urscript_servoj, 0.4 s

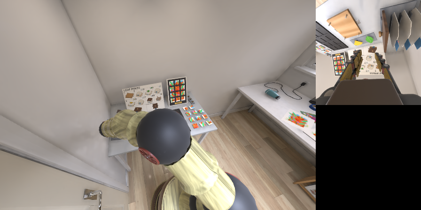R joints -53 7 35 94 -63 44 -72, 529 385 254, 66 -15 -74, 15 99 -7, 44. Torso joints 262. Base. Camera 55 192 933, 68 -4 -73, -6 -100 0
servoj([-0.9300, 0.1234, 0.6178, 1.6355, -1.1010, 0.7600, -1.2516])
rq_move(169)
set_torso([0.262])
set_base([0.000, 0.000, 0.0000])

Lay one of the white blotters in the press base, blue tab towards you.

servoj([-0.8909, 0.3511, 0.4817, 1.4559, -0.8710, 0.6064, -1.6004])
rq_move(209)
